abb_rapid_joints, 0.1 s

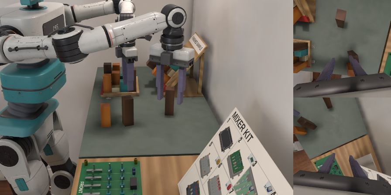R joints 100 24 -85 50 -89 103 -42, 607 -234 229, 0 0 -100, 93 -36 0, 58. L joints 101 20 -96 101 -80 87 106, 417 39 152, 0 0 -100, 44 -90 0, 58. Torso joints 394. Camera 663 -1207 675, -12 90 -42, 99 14 1
T_ROB_R: MoveAbsJ [100.1,23.9,-85.1,50.3,-88.6,102.8,-41.7], vmax, fine, tool0;
T_ROB_R: g_MoveTo 58.1;
T_ROB_L: MoveAbsJ [101.4,20.3,-95.6,100.6,-80.0,86.5,105.7], vmax, fine, tool0;
T_ROB_L: g_MoveTo 58.1;
Set_torso [393.9];

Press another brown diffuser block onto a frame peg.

T_ROB_L: MoveAbsJ [100.5,12.9,-95.6,94.3,-80.2,86.1,109.2], vmax, fine, tool0;
